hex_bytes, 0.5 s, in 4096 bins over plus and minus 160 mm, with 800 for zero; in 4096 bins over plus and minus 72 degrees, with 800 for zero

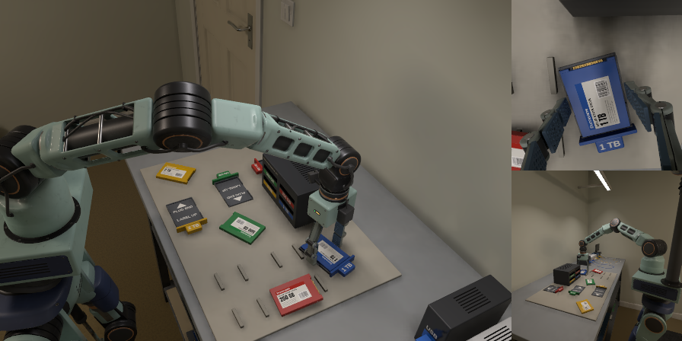R 176 815 718, 1 100 1, 77 -1 64, 79. Base. Camera 846, 1 62 78, 100 -1 0

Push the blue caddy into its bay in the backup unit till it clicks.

5E77F86E38057FA801988800800800
